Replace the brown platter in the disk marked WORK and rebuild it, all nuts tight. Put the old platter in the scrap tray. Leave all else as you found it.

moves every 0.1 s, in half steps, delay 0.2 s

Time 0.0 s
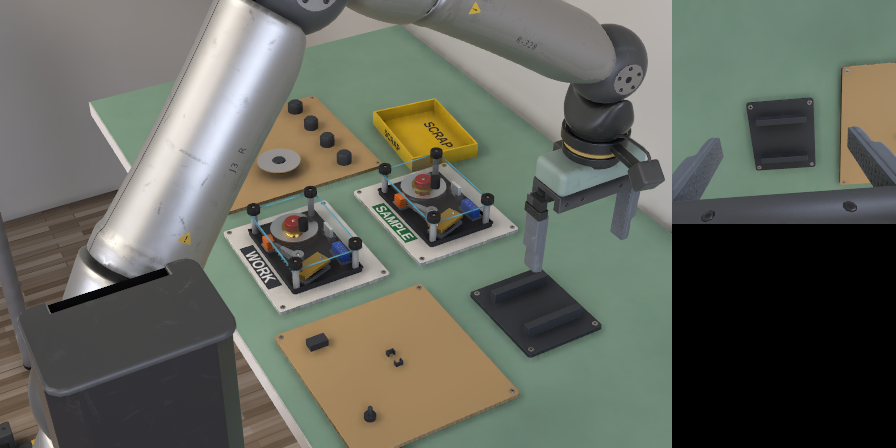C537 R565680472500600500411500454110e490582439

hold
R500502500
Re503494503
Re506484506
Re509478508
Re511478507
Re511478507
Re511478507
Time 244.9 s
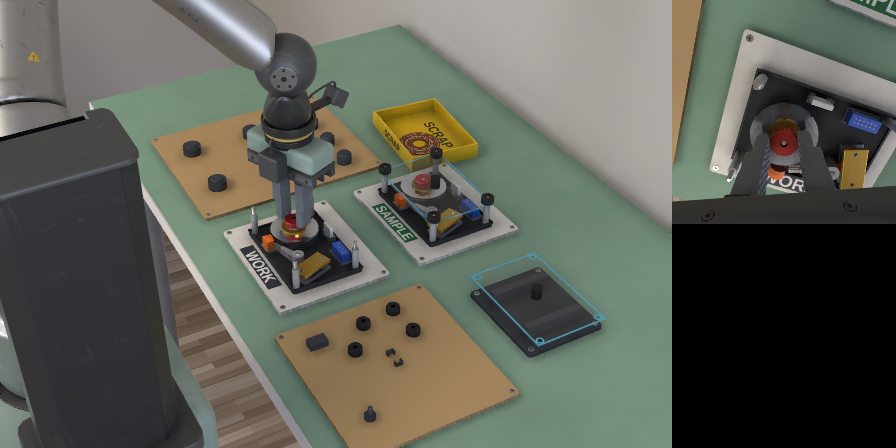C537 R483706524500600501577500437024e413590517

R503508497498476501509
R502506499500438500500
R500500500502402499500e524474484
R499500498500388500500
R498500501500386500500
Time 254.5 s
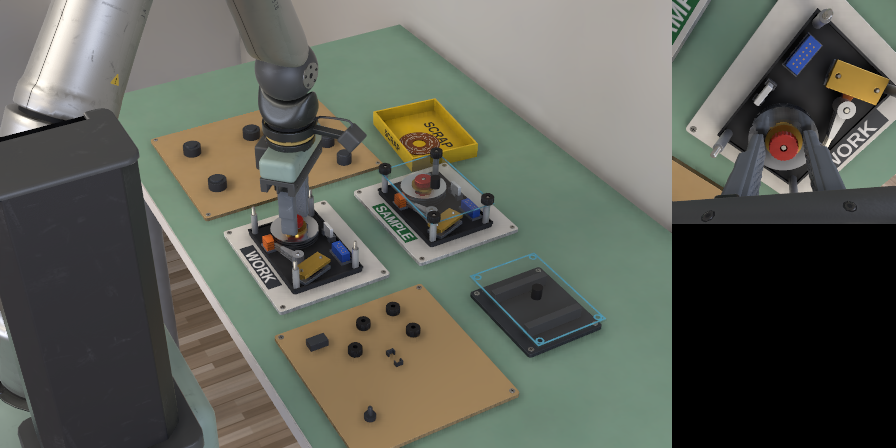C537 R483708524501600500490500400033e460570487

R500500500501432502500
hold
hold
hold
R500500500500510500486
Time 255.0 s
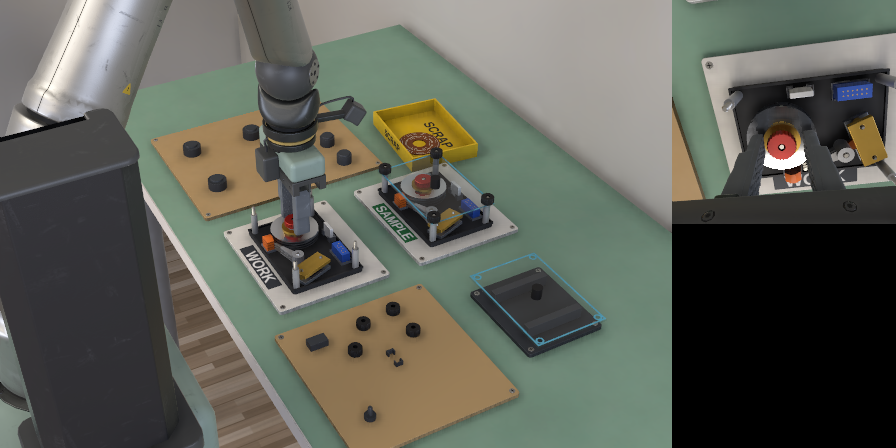C537 R483708524500600500542500409033e465570483

R500500500500526500500
R500500500500564500500
R501500497500600500500
R501500497499616498500e460498526
R501500497499618498500
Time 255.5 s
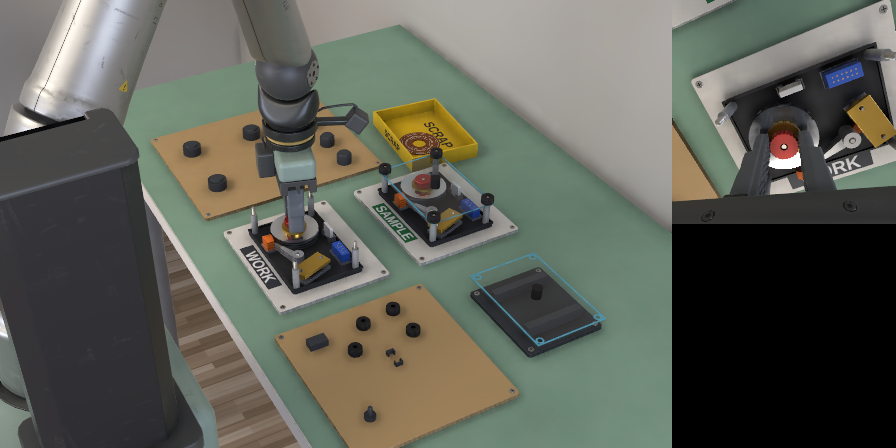C537 R483708524500600500498500400025e461570486

R501500497498618501500
R501500497498618501500
R502500499499618498500
R500500500499618498500
R502500499500618500500
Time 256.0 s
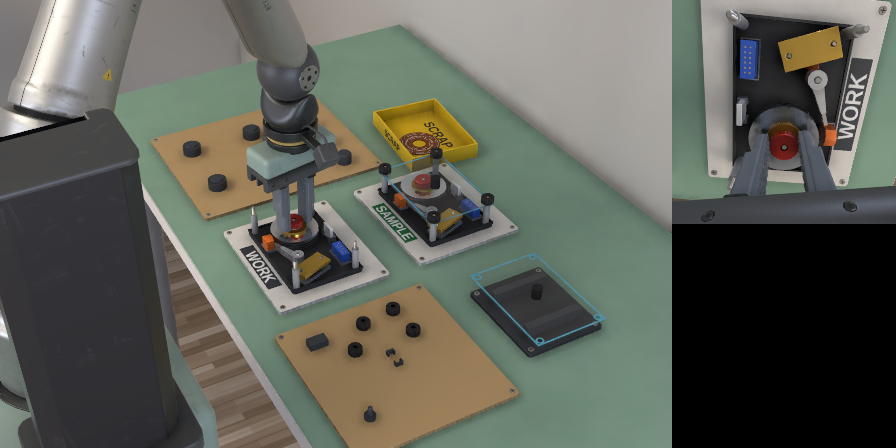C537 R483708524500600500409500459024e452570492

R503500501500618500500e461508528
R503500501499618498500
R504500501499618498500
R504500501499618498500
R504500501499618498500
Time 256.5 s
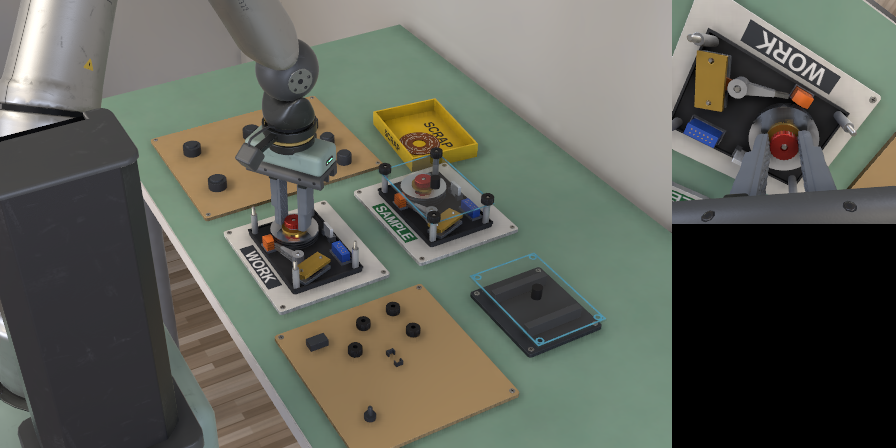C537 R482708524499600500424499565024e442573499

R506500500499616498500
R506500498499618498500
R506500498499618498500
R506500498499618498500
R506500498497618499500
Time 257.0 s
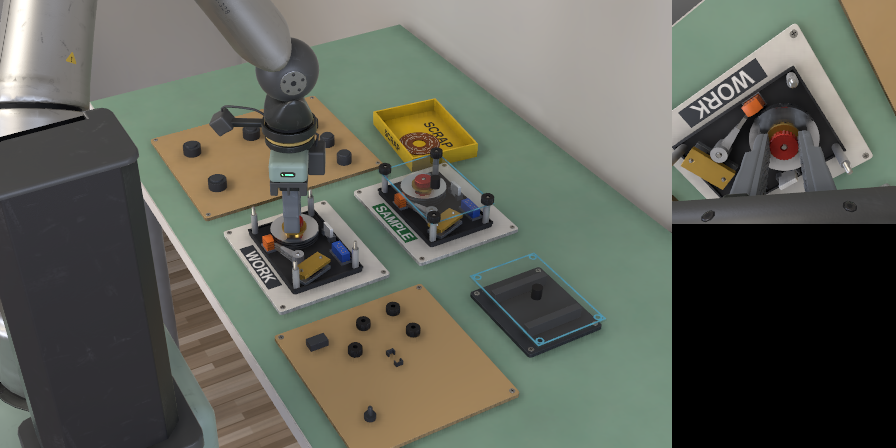C537 R482708524499600501525499597024e432577506

R505500496497618499500
R505500496497618497500
R504500494497618499500e453536530
R504500494497618499500
R504500494497616499500
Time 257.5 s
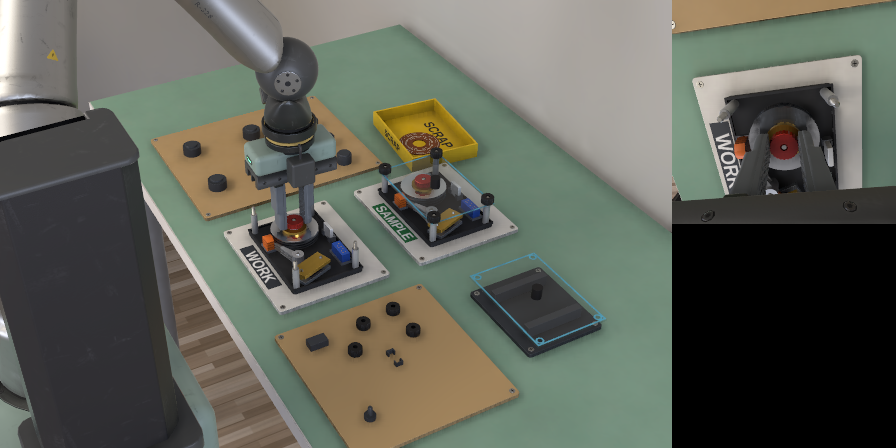C537 R483708525499600501598500519024e421584513

R503500495497618499500
R503500495497610499500
R503500495497568499500
R503500495497524499500
hold
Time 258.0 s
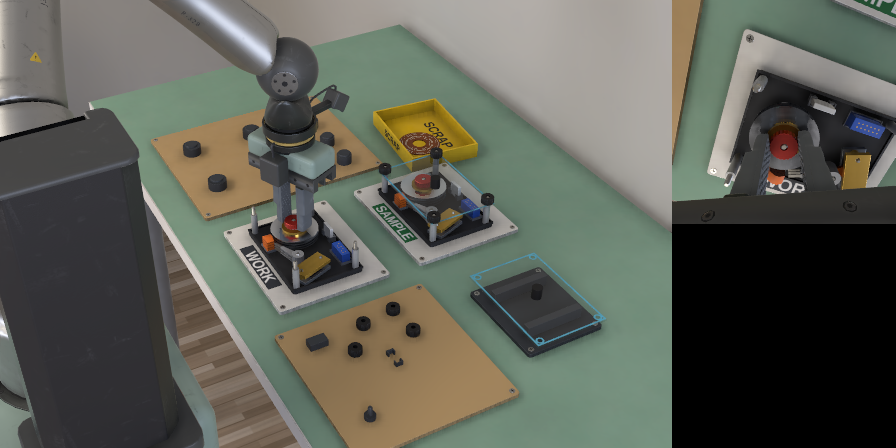C537 R483708525500600501572501431024e413592518

hold
R500500500500500500500
hold
hold
hold
R501500497497488499510
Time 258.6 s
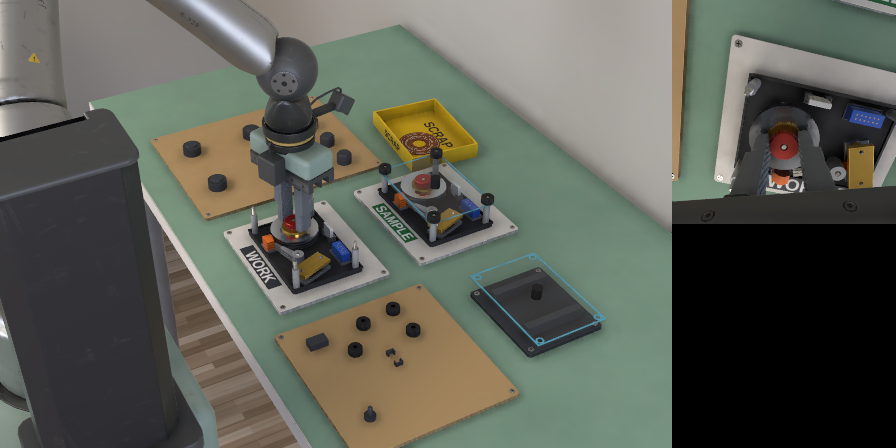C537 R483708525500600501570501429024e413592518

R501500496497472499509
R499500498500436500500
R499500498500400500500
R501500497500386500500
R500500500501382502500e533472480
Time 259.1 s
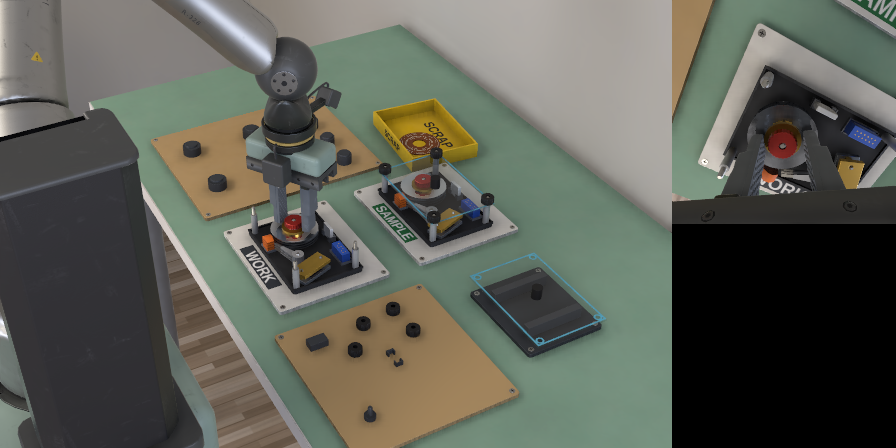C537 R483708524501600500595499468033e416588516

R500500500499382503500
R500500500500382500500
R500500500500382500500
R500500500500382500500
R500500500500384500500
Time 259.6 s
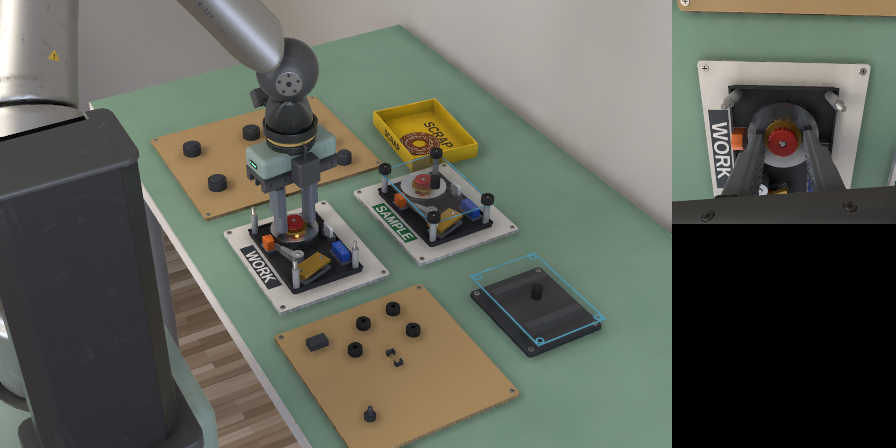C537 R483708524500600500570500572033e426580509

R500500500501384502500
R500500500501382502500
R500500500500382500500
R499500498500384500500
R500500500500384500500
